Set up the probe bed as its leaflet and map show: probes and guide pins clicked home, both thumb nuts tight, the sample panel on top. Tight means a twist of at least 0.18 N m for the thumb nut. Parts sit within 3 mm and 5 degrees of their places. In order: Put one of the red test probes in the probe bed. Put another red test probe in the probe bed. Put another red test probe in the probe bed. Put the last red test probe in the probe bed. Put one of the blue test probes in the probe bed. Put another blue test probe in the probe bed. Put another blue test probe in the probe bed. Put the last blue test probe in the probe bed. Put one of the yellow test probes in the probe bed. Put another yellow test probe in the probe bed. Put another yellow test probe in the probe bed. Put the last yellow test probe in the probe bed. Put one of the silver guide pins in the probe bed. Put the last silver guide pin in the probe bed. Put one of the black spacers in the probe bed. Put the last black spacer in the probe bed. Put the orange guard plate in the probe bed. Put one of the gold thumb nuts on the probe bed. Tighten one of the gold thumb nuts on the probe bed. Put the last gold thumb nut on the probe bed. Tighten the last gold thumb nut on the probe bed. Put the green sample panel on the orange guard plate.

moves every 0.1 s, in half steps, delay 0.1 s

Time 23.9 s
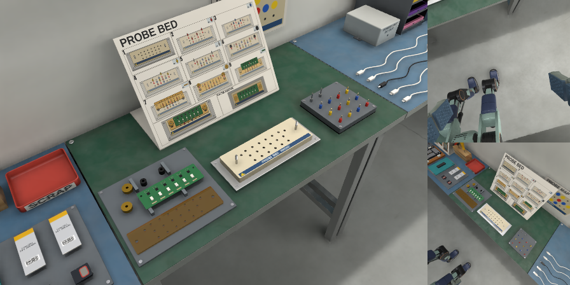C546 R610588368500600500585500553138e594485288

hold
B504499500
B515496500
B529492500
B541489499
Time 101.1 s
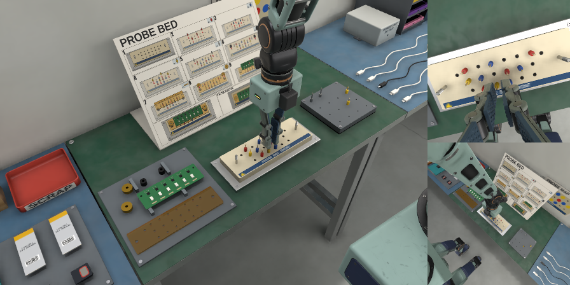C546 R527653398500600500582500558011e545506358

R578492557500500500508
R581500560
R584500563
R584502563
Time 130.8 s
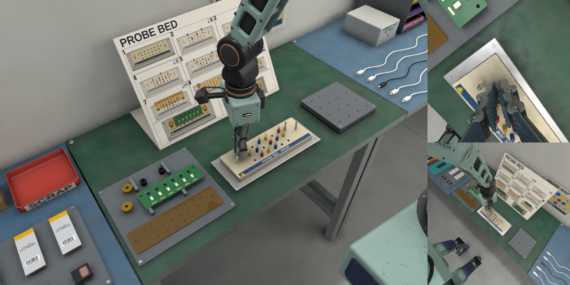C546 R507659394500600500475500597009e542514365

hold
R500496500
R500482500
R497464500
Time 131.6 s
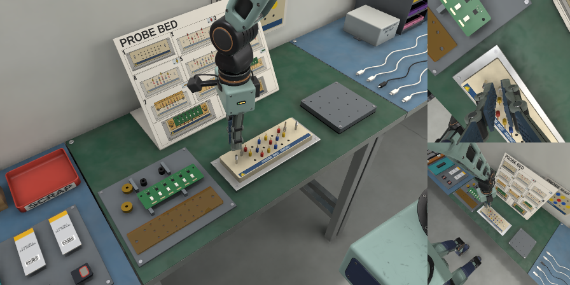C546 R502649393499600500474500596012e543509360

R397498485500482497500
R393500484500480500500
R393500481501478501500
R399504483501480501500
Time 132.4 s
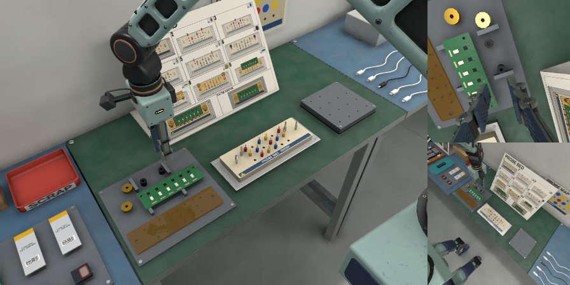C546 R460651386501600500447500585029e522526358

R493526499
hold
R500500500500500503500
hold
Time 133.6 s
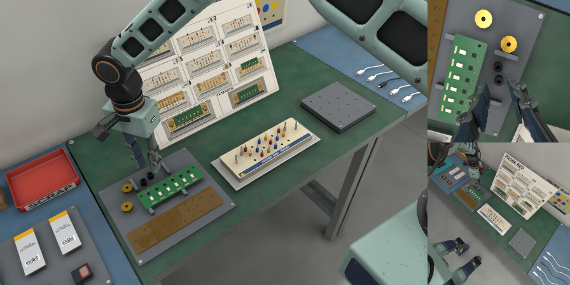C546 R452657383500600500406500535029e519535362

hold
R501520499500500500500
R501538499
R501538499
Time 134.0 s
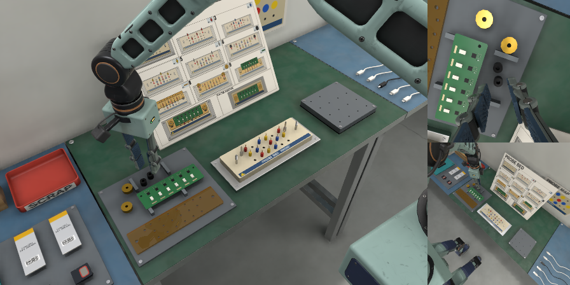C546 R451659383500600500406500534029e519536362

R499526499
R499514499
R500506500500500500470
hold
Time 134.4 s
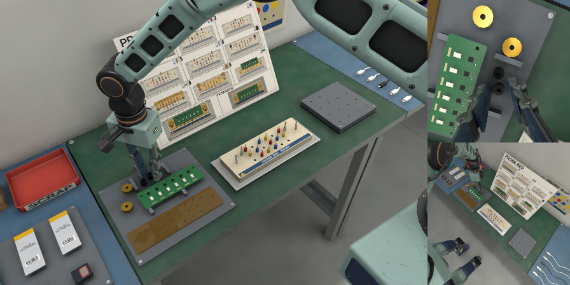C546 R451665382500600500406500534029e517540363

hold
hold
hold
hold
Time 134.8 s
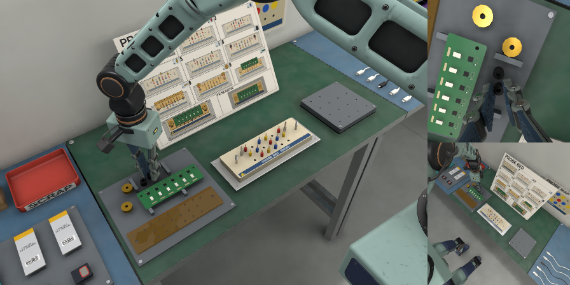C546 R451665383500600500406500534015e517540363

R500498500
R500484500
R500464500
R504440501
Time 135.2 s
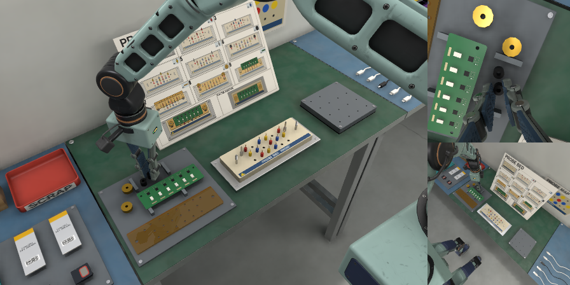C546 R451664383500600500406500534015e517539362

R514426505500502500500
R545440516500510500500
R578466528500520500500
R596486534499536499500
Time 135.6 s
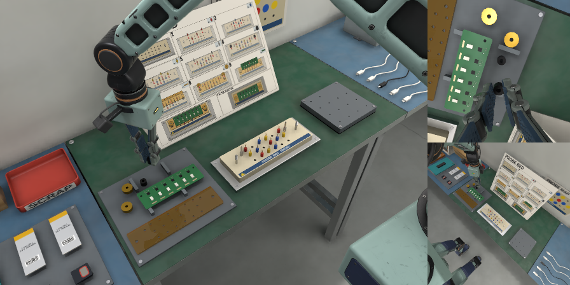C546 R456651384500600501407500537015e523528362

R599496534499548499500
R599500534499554499500
R602500534499560499500
R601500535500560500500
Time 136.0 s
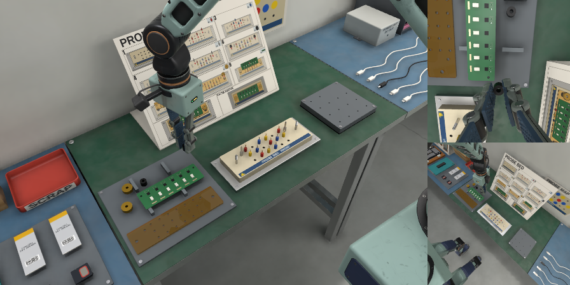C546 R477649392500600500425500566015e535518363

R598500535500558500500
R598500532499558499500
R599500534500558497500e530480497
R601500535500560497500e531482499
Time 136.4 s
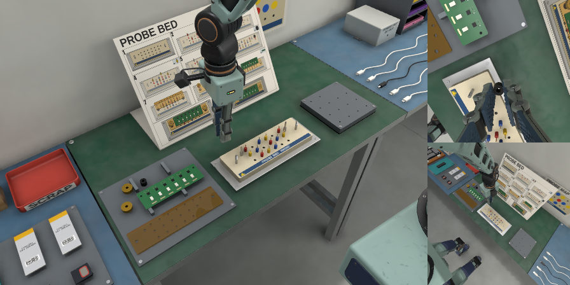C546 R499649399499600500462500592015e544511364

R599498534500560500500e534484504
R599500534500558500500
R601500535501558499500
R596500534500554497500
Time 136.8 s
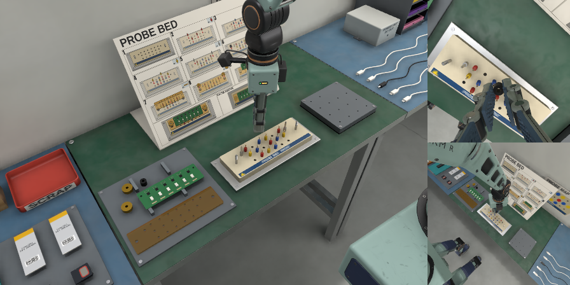C546 R522649407499600500507500600015e552508365

R591500531499548499500
R573504526500534500500
R553508519501520499500
R529510510501510499500
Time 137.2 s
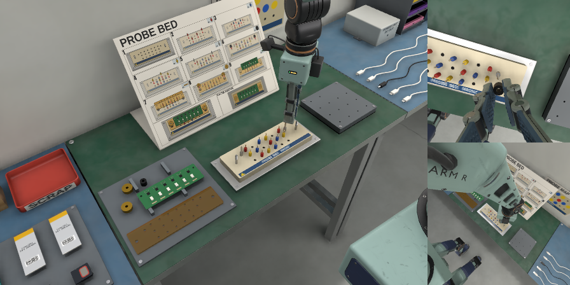C546 R541649414499600500541501591015e559507368

R509508502
hold
hold
hold
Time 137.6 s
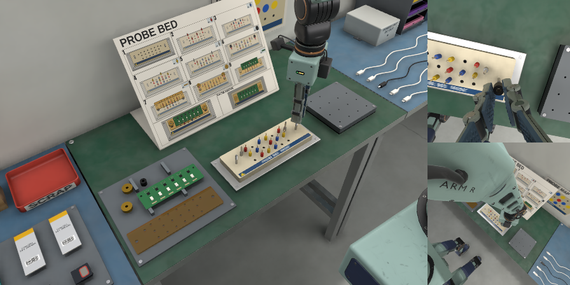C546 R545651416500600500545500589015e560508369

hold
R500504503
R500508503
R499510501
R500514500
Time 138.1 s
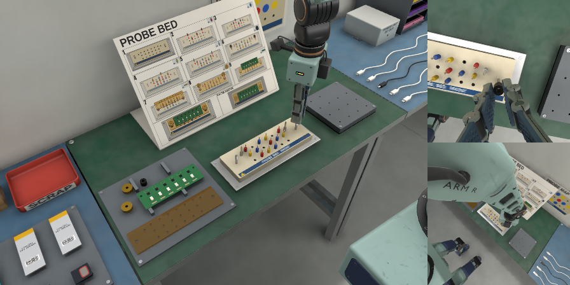C546 R545652416500600500545500589015e560508370

R500524500
R500534500
R500532500
R499522501
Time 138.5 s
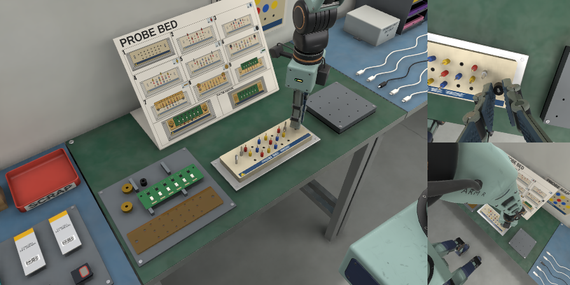C546 R545657416500600500545500589015e559512373

R500510500
hold
hold
R500502500500500500514
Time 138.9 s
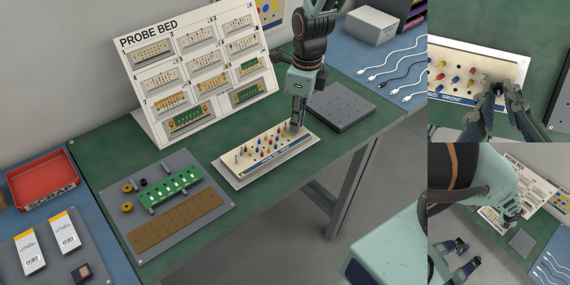C546 R545659416500600500545500589015e559513374

R500502500500500500507
hold
hold
R500490500
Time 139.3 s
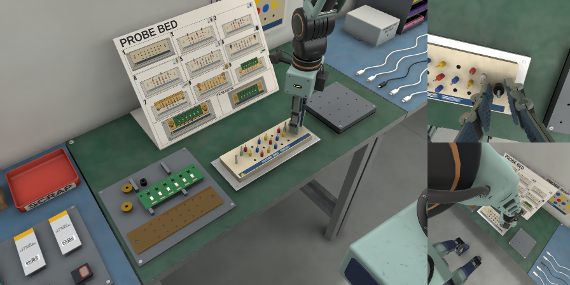C546 R545660416500600500545500589022e559514374

R500472500
R488454495
R468444487
R441454479500504500500
